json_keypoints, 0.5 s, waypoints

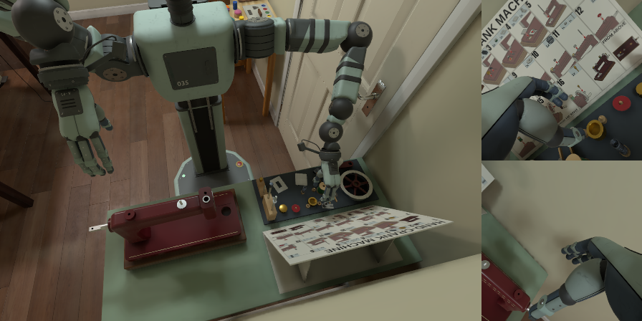R 437 -184 479, 0 0 -100, 100 0 0, 81, tips 13 -10 103, 18 89 104, 3 90 105, -11 90 102. L 475 332 101, 14 -18 -97, -99 0 -15, 47, tips 13 -10 104, 20 -69 106, 5 -69 105, -8 -34 55. Base. Camera 750 -7 849, -52 13 -85, 24 97 0
{"right": {"points": [437.2, -184.0, 598.6, 386.8, -184.0, 478.7, 487.4, -184.0, 478.5], "thumb": [12.5, -10.3, 103.3], "index": [17.8, 89.0, 104.3], "middle": [3.3, 89.6, 105.3], "ring": [-10.5, 89.9, 102.2]}, "left": {"points": [457.6, 352.8, 217.9, 441.5, 331.7, 96.1, 508.0, 331.7, 105.9], "thumb": [12.7, -9.6, 104.4], "index": [19.7, -69.3, 105.5], "middle": [5.4, -69.3, 105.3], "ring": [-8.5, -34.1, 55.4]}, "base": [0.0, 0.0, 0.000]}

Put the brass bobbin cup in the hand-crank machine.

{"right": {"points": [437.6, -184.2, 598.5, 387.0, -184.1, 478.6, 487.6, -184.0, 478.4]}, "left": {"points": [456.7, 346.0, 146.4, 440.9, 325.9, 24.5, 507.3, 327.0, 34.2], "thumb": [12.8, -9.4, 104.4], "index": [19.6, -69.5, 105.5], "middle": [5.3, -69.2, 105.8], "ring": [-7.7, -34.1, 55.5]}, "base": [-0.1, 0.0, 0.000]}
